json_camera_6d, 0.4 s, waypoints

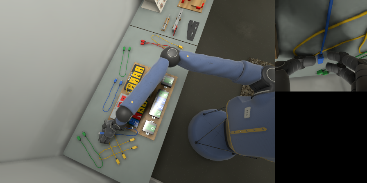R -241 290 1123, -54 43 73, -2 86 -52, 23, tips 0 -23 158, 15 23 160, -15 22 160. Base. Camera 2005, -5 -32 -95
{"arm": {"position": [-0.241, 0.290, 1.123], "rotation": [0.844, 0.289, 0.452, -0.016, 0.855, -0.518], "gripper": 0.023, "thumb": [0.000, -0.023, 0.158], "index": [0.015, 0.023, 0.160], "middle": [-0.015, 0.022, 0.160]}, "base": [0.000, 0.000, 0.000]}

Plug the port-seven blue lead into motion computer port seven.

{"arm": {"position": [-0.241, 0.291, 1.126], "rotation": [0.843, 0.282, 0.458, -0.005, 0.856, -0.517], "gripper": 0.009, "thumb": [0.000, -0.017, 0.159], "index": [0.015, 0.014, 0.160], "middle": [-0.015, 0.014, 0.160]}, "base": [0.000, 0.000, 0.000]}
